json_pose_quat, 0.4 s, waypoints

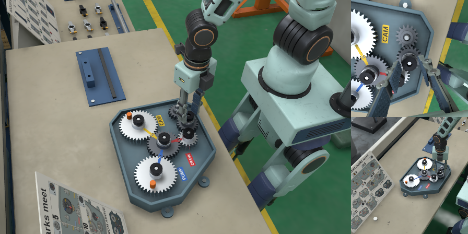R 299 -32 101, 0 0 -100, -91 -41 1, 40. Base. Camera 605 551 828, -27 -60 -75, -94 34 7
{"arm": {"position": [0.299, -0.032, 0.101], "rotation": [0.003, 0.841, -0.541, -0.001], "gripper": 0.040}, "base": [0.000, 0.000, 0.000]}

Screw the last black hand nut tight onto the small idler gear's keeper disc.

{"arm": {"position": [0.299, -0.031, 0.101], "rotation": [0.000, 0.841, -0.540, 0.001], "gripper": 0.017}}
